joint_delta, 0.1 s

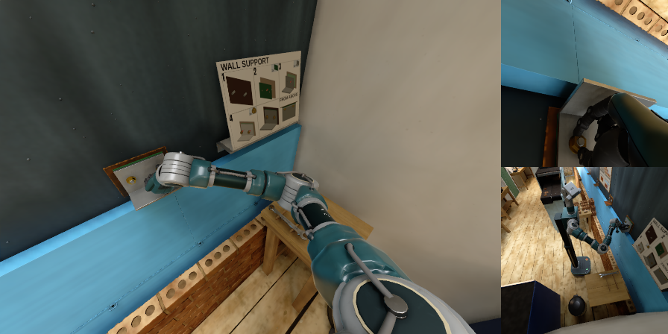R joints 62 31 -61 106 35 -69 -106, 663 -18 1153, 99 7 -8, -10 41 -91, 0, tips 7 35 122, 25 56 124, 6 44 69, -10 40 61, -21 40 55. Torso joints 810. Base. Head -32 40. Camera 126 -48 1541, 65 -40 -65, -53 -85 0

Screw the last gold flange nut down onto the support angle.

R385523610511539683602499t516522492i495480490m500500497r500500497l500500498 B500500500 E500500
